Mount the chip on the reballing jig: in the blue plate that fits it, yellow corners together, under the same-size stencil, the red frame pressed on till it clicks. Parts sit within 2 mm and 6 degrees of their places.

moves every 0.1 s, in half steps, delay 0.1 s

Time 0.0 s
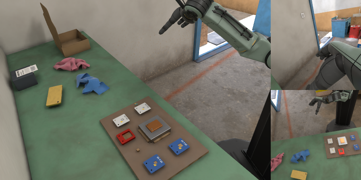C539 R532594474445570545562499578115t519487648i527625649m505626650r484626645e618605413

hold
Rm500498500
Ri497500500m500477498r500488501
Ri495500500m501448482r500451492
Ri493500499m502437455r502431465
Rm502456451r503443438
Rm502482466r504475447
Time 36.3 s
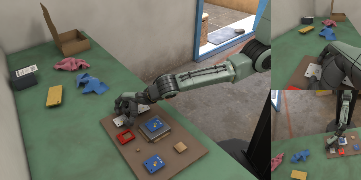C539 R470661400449580469448500585030t522522631i522591632m508552589r487548580e602604410

hold
R500502500
hold
Rt500503498i500497498
Rt501505498i501495498
Rt500504499
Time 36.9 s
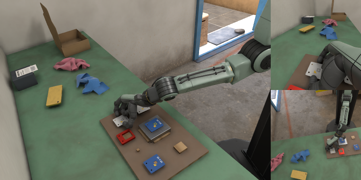C539 R469662399449580469448500585028t522524630i522589631m508552589r487548580e600603410

Ri501496500
Rt499498501i500498500
Rt500501500i500496499m500500498r500500498
Rt500504499i500495498m500499496r500500496
Rt501505499
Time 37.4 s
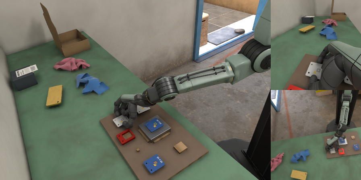C539 R469662399449580469448500585026t522524630i522586631m508552588r487548579e600603410

Rt501508497i501493498m500500496r500500496
Rm500500496r500500497
Rm500500496r500500497
Rt500507498m500500496r500501497
hold
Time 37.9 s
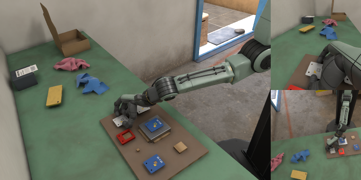C539 R469662399449580469448500585025t522525629i522587631m508552582r487548573e600603410

R500492500m500500496r500501497
R500478500
R504470498m500501498r500501497
R510468496
R520472492m500502499r500502498
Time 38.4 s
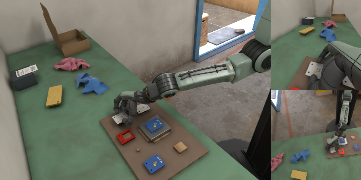C539 R470657399449580469448500585025t522525629i522587631m508552577r487550568e601603410

R532478485500502498500
R546486479
R556494475
R569500471
R579500466
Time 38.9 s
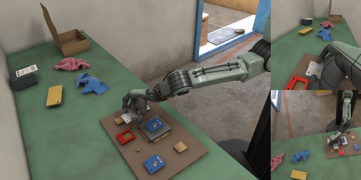C539 R482653394449581469449500586026t522525629i522587631m508554576r487552567e610605411

R579502466498500498500
R575502469
R560504475
R540506481
R522506490
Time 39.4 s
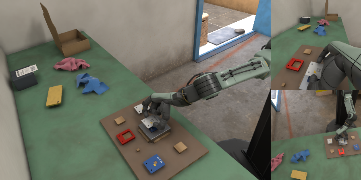C539 R501653386450581469449501586026t522525629i522587631m508554576r487552567e625605417

R508504496
hold
R500500500
hold
R500502500502500498500
R500504500502500496500
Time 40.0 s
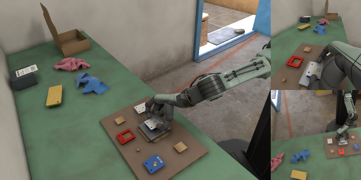C539 R503654385450581469449501586026t522525629i522587631m508554576r487552567e627604418

R500506500502500496500
R500506500
R500506500
R500506500
R498506500
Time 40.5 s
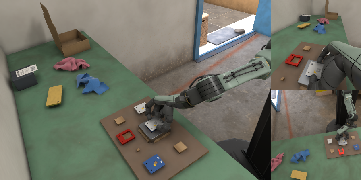C539 R503655385452583470449502586026t522525629i522587631m508554576r487552567e626605417

R498506500
R500506500
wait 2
Rt500503499i500496499
Rt500500499i500499500
Rt500499500i500501500
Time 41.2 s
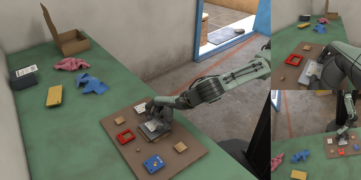C539 R503656385452582470449501586026t522525630i522587631m508554576r487552567e626605417

Rt500499500
Rt500498500i500502500
hold
Rt500498501i499504501
Ri499505501
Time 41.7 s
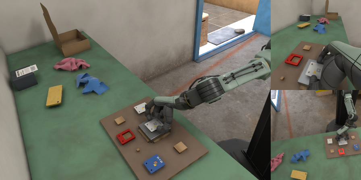C539 R503656385452582470449501586029t522522629i523587630m508554576r487552567e626605417

hold
Rm500499503r500499503
Rt500501499i500499500m500499508r500497507
Rm500498509r500497508
Rm500500507r500498507
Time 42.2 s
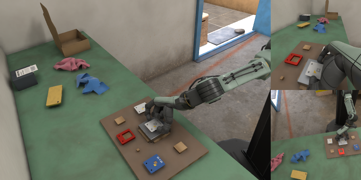C539 R503657385452583470449502586031t522521630i522592631m508553580r487550571e626605417

R498494500t499498502i499501502m500500505r500500505
R494486498m500500504r500500504
R484482496
R468486493500500502500t500500501
R450492487
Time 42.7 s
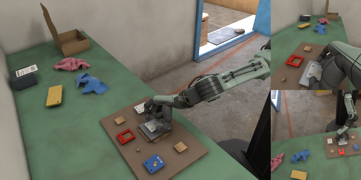C539 R502654385452582470449502586032t521520631i521592633m508552589r487548579e624605416

R432496483500498502500
R430500483
R438504485500500502500
R448508487500500504500
R458516489
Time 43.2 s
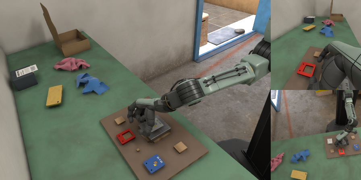C539 R485654381451582469448501585032t521520632i521592633m508552589r487548580e610605409

R468520493
R476522494
R484516496
hold
hold
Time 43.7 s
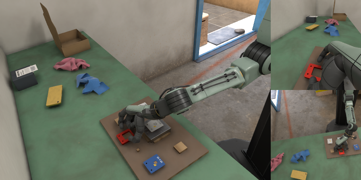C539 R476659378450581469448500585032t521521632i521592633m508552589r487548580e602603406

hold
hold
R496508496
R492514494
R490516494
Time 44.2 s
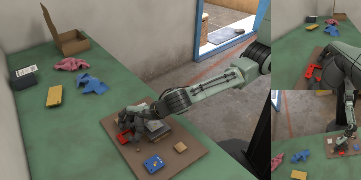C539 R476659378450581469448500585032t521521632i521592633m508552589r487548580e601603406

R492514496
R494506496
hold
hold
Rt501502497i501498497
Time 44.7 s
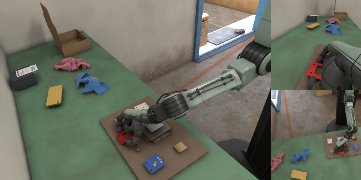C539 R474662377450581469448500585032t521521632i521592633m508552589r487548580e598603405

Rt501505497i501495497
Ri501495498
Rt500504499i500496500
Rt499499501i500499499
Rt500502501i501496499m500500498r500500498
Rt500505500i501493498m500499496r500500496
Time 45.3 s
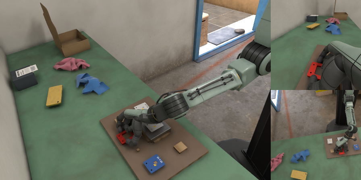C539 R474662377450581469448500585027t522524630i522588631m508552589r487548580e599603405

Rt500507499i501493498
Rt500508498i501493498m500500496r500500496
Rt500508497m500500496r500500497
Rm500500496r500500497
Rm500500496r500501497
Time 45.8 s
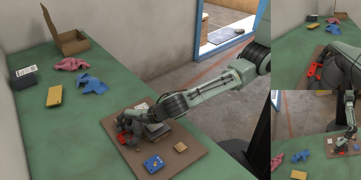C539 R474662377450581469448500585027t522523630i522587630m508552583r487548574e599603405

hold
R500498500m500500496r500501497
R500484500
R502468502m500501498r500501497
R508460502
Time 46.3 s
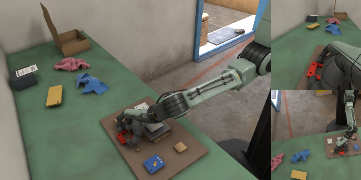C539 R474661377450581469448500585027t522523630i522588631m508552577r487550570e599603405

R514462504m500502499r500502499
R526470508
R540480511
R554490513
R568498517
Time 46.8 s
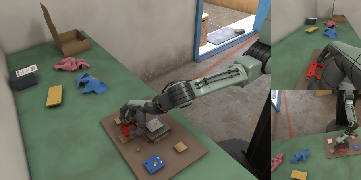C539 R480652379450581469448500585028t522523630i522588631m508554576r487552568e606604408

R578500521
R580500520498500502500
R562504517
R540506511500500500500
R518504504
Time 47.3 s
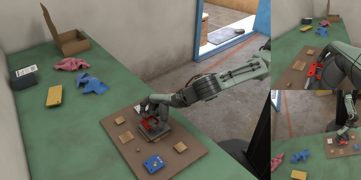C539 R500651384449580469448500585028t522523630i522588631m508554576r487552568e624605416

hold
hold
hold
hold
R500502500498500500500
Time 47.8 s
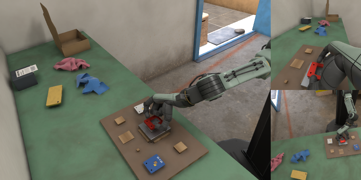C539 R502652384449580469448500586028t522523630i522588631m508554576r487552568e626605417

R500504500
R500506500
R500506500
R500504500
R500504500
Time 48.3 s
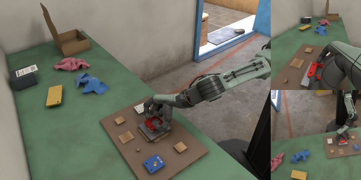C539 R502653384449580469448501586028t522523630i522588631m508554576r487552568e626605417

R500504500
R500504500
R500502500500502500500t502508498
hold
R500500500
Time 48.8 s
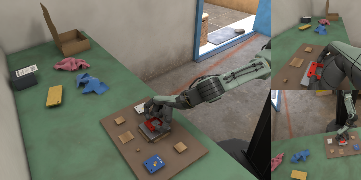C539 R502654384449580469449501586028t522523630i522588631m508554576r487552568e626605417

hold
Rt500510497i501491497
R500504500t501517495i502484495m500500501r500499501
R500508500t501521493i503480492
R500512500r499500500
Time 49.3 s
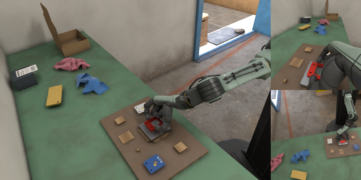C539 R502654384449580469449501586028t523523630i522588631m508554576r487552568e626605417

R498516498t502523491i504478492m500500499
R498520498r500501499
R498522498
R498522498t500522493i503478491
hold
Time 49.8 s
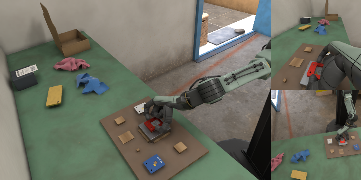C539 R502655384448580469449500586028t524523629i523588630m508554576r486552568e626604417

R496520498498500498500
hold
hold
R498512498
R498504498
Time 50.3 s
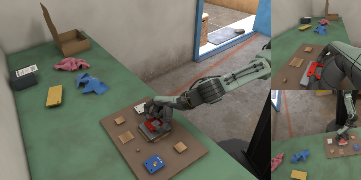C539 R502655384448579468448500586028t524523629i523588630m508554576r486552568e626605417

R500500498
R500496498
hold
hold
hold
Rt501512496i502488496
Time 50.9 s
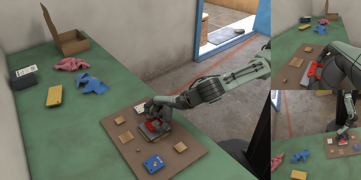C539 R502655384449580469449501586028t523523630i522587630m508554576r486552568e626605417

Rt501500500i500499500
Rt500499501i500501500
Rt499499502
Rt499498503i500501500
Rt498498504i500502500
Rt499499502i500502501
Rt499500500i499503504m500499505r500498504
Rm500498508r500497507
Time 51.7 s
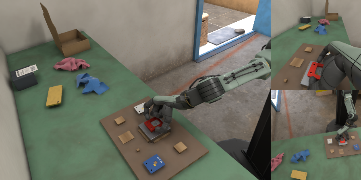C539 R502654384449580468449501586032t521521635i522590631m508554576r486552568e626605417

Rt500500499m500498509r500497508
R500492500t499497503i499503504m500500507r500499506
R500478500t498496505i498504506m500501505r500500505
R502466500500500498500t499497504m500501503r500500503
R504456500500502494500t500498502
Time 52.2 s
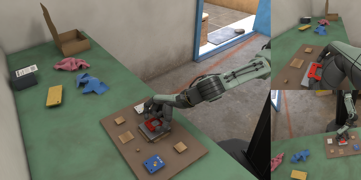C539 R502652384449580468449501586036t520518637i520595638m508552587r487549578e626605417

R510454500498506488500m500500501
R518460496496508482500
R528468493494510476500
R538474493492510474500
R546478493491510472500
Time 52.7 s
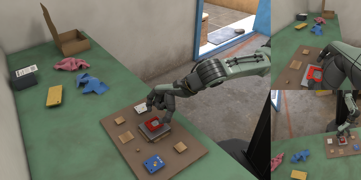C539 R507641384458585469455510589038t520516639i520596640m508552589r487549579e623605416

R550480493491512470500
R552482493489512470500
R554484493487512470500
R548488495490510476500
R536490495494506486500
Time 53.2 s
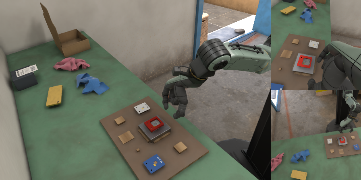C539 R522636382477590463471529591039t520516639i520596640m508552589r487549579e620605414

R522494498496502492500
hold
R502500500
hold
hold
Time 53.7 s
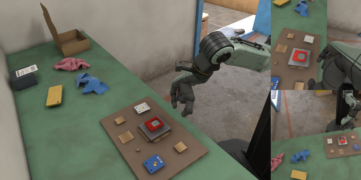C539 R527635381482590461475534591039t520516639i520596640m508552589r487549579e620605414

hold
hold
hold
hold
hold
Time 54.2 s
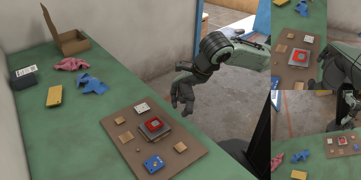C539 R527635381482590461475534591039t520516639i520596640m508552589r487549579e620605414

hold
hold
hold
hold
hold
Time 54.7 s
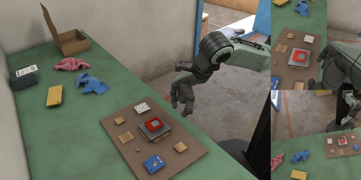C539 R527635381482590461475534591039t520516639i520596640m508552589r487549579e620605414

done
